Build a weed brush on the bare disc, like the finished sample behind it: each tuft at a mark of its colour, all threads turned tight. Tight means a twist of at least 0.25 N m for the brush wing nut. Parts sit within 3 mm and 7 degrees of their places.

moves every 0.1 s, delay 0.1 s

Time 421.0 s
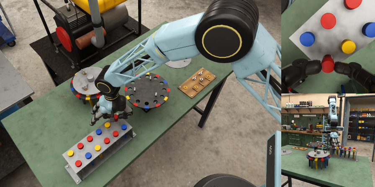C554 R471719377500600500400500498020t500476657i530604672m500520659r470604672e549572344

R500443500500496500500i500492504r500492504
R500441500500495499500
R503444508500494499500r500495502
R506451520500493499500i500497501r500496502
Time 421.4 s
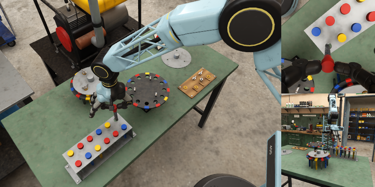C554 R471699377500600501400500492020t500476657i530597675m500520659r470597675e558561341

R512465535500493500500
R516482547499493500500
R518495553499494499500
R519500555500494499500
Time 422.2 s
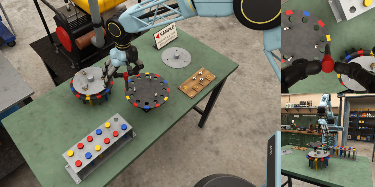C554 R485690417500600499403500474020t500476657i530595676m500520659r470594677e569563359

R507500517501498500500
hold
R500499501
hold
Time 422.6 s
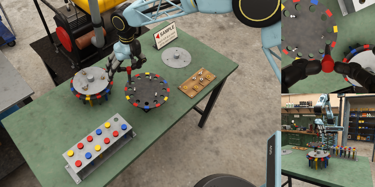C554 R486690420500600500404500473020t500476657i530595676m500520659r470594677e570564361

R500499500
R500501500
R500510500
R499522500
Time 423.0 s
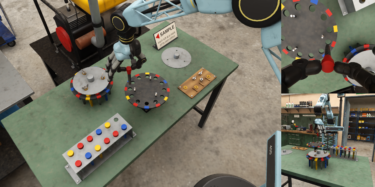C554 R486692420500600500404500473020t500476657i530595676m500520659r470594677e569565361

R499535500
R499543500
R501547499
R501547499
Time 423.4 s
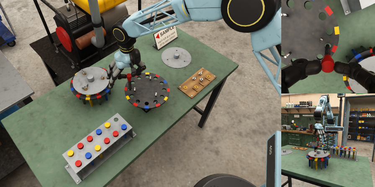C554 R486709420500600500404500473020t500476657i530595676m500520659r470594677e564572365

R500543499
R500537500
R500526500
R501517500
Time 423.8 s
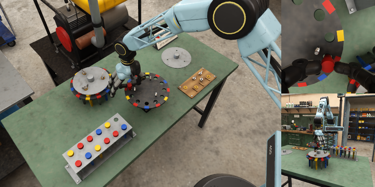C554 R486723420500600500404500473020t500476657i530595676m500520659r470594677e560580368

R501508500
hold
hold
hold
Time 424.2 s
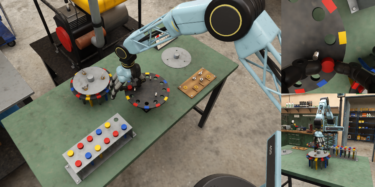C554 R486725420500600500404500473020t500476657i530595676m500520659r470594677e560581369

Rt500505498m500491496
R500498500t500502500m500497499
R500497500t500499500m500500501
R500493500m500501500
R500482500t500499499
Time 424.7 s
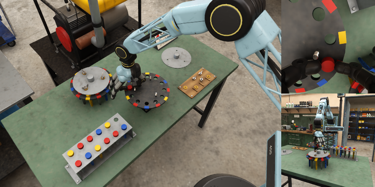C554 R486723420500600500404500473023t500475657i530595676m500521660r470594677e560580368

R499470497t500499499m500501499
R492470482500501500500t500496500i500511494m500504500r500511494
R483480466499503500500t500494500i500519489m500507500r500519490
R475493453499504500500t500495501i500520488r500524485
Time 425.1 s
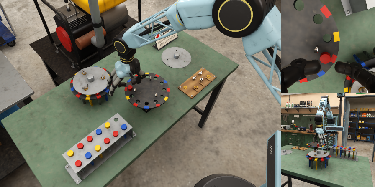C554 R482713411500600500403500476031t500472657i530607669m500526660r470608670e561574363

R472501449500504500500i500518488
R473505447500504499500i500513491r500507494
R473506447500504499500i500509493r500506495
R473506448500504500500
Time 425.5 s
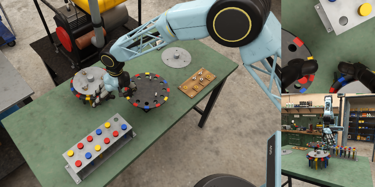C554 R472714393500600500402500481036t500469658i530623659m500528660r470615666e553573352

R473505448500504500500r500506495
R473505448500504500500i500501499r500505496
R472505447500503500500r500505496
R472505448500503501500
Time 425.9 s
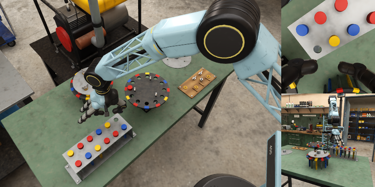C554 R460717372501600500401501486036t500469658i530624657m500528660r470619662e546575341

R473505448499504501500r500505495
R473506448499504500500r500504496
R473506448500504500500
R472505447500504500500r500503497
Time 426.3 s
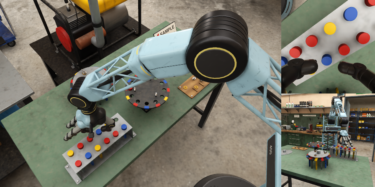C554 R448719348500600500400500493036t500469658i530624657m500528660r470621661e538578329

R473505447500504501500
R474506449500504501500
R475505453500503500500r500503497
R481503463500503500500
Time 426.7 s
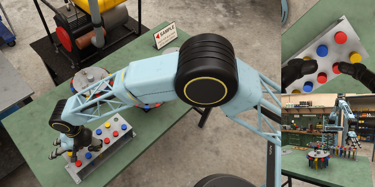C554 R437721328501600500400501498036t500469658i530624657m500528660r470619662e532584318

R487502475r500503497
R494501489r500503497
Rr500506494
hold
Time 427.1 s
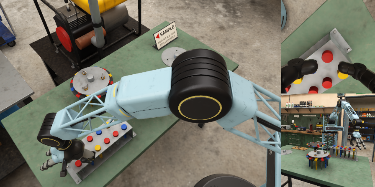C554 R435722323500600500400500499036t500469658i530624657m500528660r470617663e529586314

hold
hold
R501509499
R502517499t500502500m500499500
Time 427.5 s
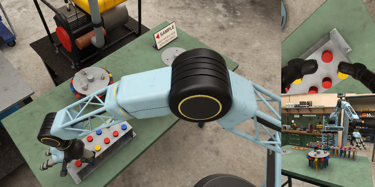C554 R435724323500600500400500499036t500469658i530624657m500528660r470619662e529586314

R502521499t500505500m500495500
R501516500t500509500m500492500
R501510500t500503500m500497500
Rt500501499i500498501m500497499r500505496
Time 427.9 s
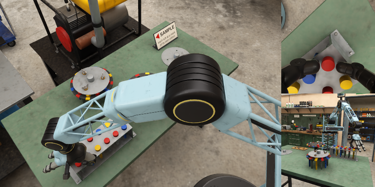C554 R435730323500600500400500499025t500475658i530624657m500523660r470619662e527590314

R500501500t500503498i500493506m500494497r500501499
Rt500507497i500493506m500488495r500497502
Rt500507497i500492506m500489495r500493506
R500499500t500508497i500492506m500489495r500493505
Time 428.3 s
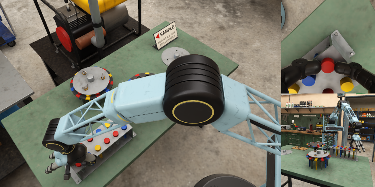C554 R435730323500600500400500499021t500476657i530616664m500520658r470613667e527590314

R500498500i500492506m500489496r500496503
R500495500i500492505r500497502
R500483500t500508497i500492505r500495503
R500468500i500492505m500488495r500497502
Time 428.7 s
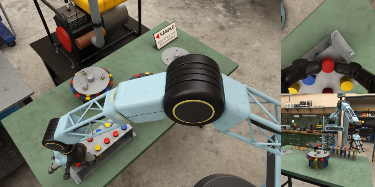C554 R435728323500600500400500499020t500477657i530607670m500520659r470609670e528589314

R501452500500502500500i500492505r500497502
R501444500500505500500i500492505m500487494r500496502
R501441501500506500500i500494503r500498501
R502442503500507499500
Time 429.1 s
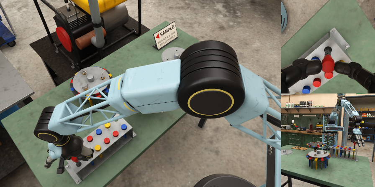C554 R435704323499600500400499505020t500477657i530598675m500520659r470604672e535577312

R507448514500508499500r500497501
R514458527499509499500i500498501
R522475541499509500500
R526490549500508500500i500497501r500495502
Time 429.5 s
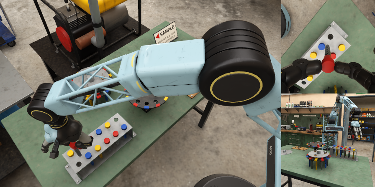C554 R442689335499600500402499518020t500477657i530596676m500520659r470601673e543568315

R528499552500507499500r500495502
R528500552500507499500r500494502
R528499552500507499500
R528499552500508500500
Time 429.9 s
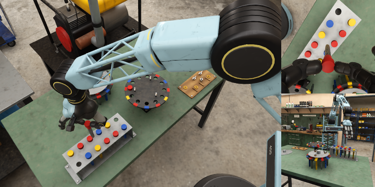C554 R453689356500600500404500527020t500477657i530594676m500520659r470594676e549563324

R528500552500508500500
R528500552500508499500
R528499552500507499500
R527499552500507500500
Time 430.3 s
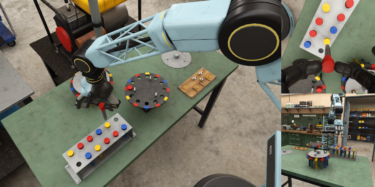C554 R465689377500600500407500537020t500477657i530594676m500520659r470594676e554561332

R528499552501507500500
R528499552501508500500
R528500551500508500500
R528500552500507500500
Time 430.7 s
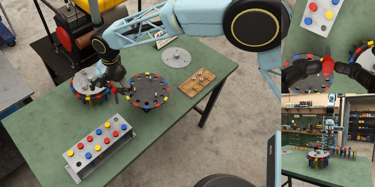C554 R475689395500600500411500546020t500477657i530594676m500520659r470594676e559561341

R528500553500507500500
R528499552500507500500
R528499551500508500500
R527499552501508500500
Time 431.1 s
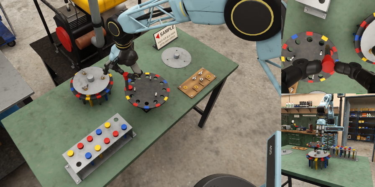C554 R488689419500600500417500556020t500477657i530594676m500520659r470594676e563563350

R527500551501507500500
R526500548500506500500
R521500537500505500500
R513499525500504500500
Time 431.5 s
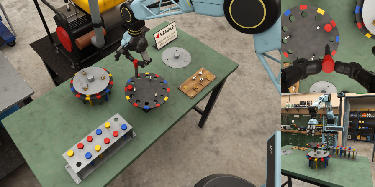C554 R497690437500600500422500563020t500477657i530594676m500520659r470594676e566566359

R506500510
hold
R500499500501500500500
hold
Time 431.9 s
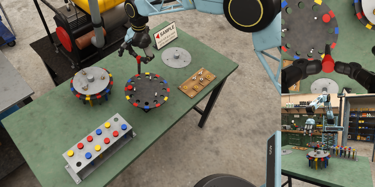C554 R498689438500600500423500564020t500477657i530594676m500520659r470594676e566567361

hold
hold
R501510501
R501522501
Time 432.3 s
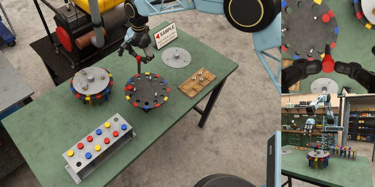C554 R498690438500600500423500564020t500477657i530594676m500520659r470594676e566567361

R500536501
R499543501
R501548499
R501548499
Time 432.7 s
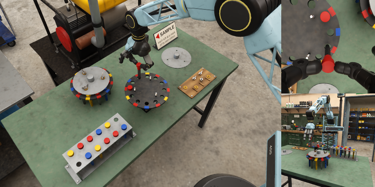C554 R498707439500600500423500564020t500477657i530594676m500520659r470594676e562575365

R501543499
R500536499
R500526500
R500517500
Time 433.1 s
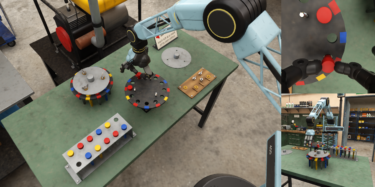C554 R498723438500600500423500564020t500477657i530594676m500520659r470594676e558582369

R500508500
hold
R500500499
hold
